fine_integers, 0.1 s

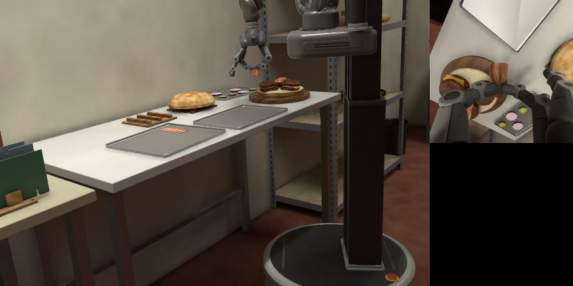R 318 -264 999, 0 1 -100, 100 7 0, 1, tips 0 -17 158, 30 94 176, 0 8 161, -30 101 174. Base. Camera 135 1706 1252, 18 -94 -28, -98 -17 -8
31836,-26384,99944,-21430,-22937,-129,87,0,-1665,15833,3034,9400,17598,0,752,16074,-3034,10059,17433,0,0,0

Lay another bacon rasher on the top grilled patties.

29103,-31072,100395,-22409,-21964,6,0,0,-1014,15467,3034,9407,17592,0,-292,15444,-3034,10076,17416,0,0,0
